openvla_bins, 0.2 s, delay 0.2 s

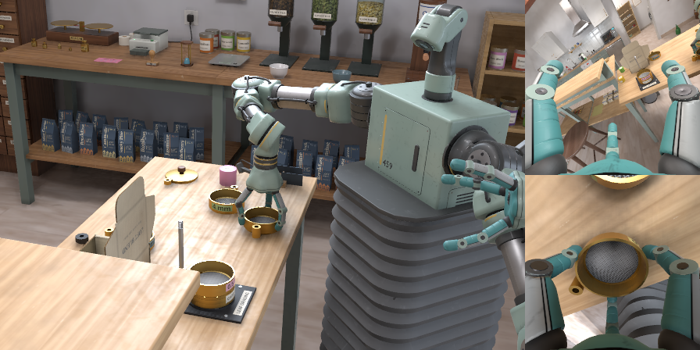R 1 113 1670, -4 91 40, 96 -8 27, 93, tips 0 -56 147, 48 27 147, -47 26 146. L 322 37 1078, -98 -4 18, 18 -35 92, 142, tips 0 82 147, 71 -41 147, -71 -41 147. Base. Camera 801, 4 -91 -40

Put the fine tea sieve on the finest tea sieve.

126 112 109 128 139 134 140 128 128 128 128 128 128 128 128 128 128 128 128 128 128 128 255 128 128 128 128 128 128 128 128 128 128 128 128
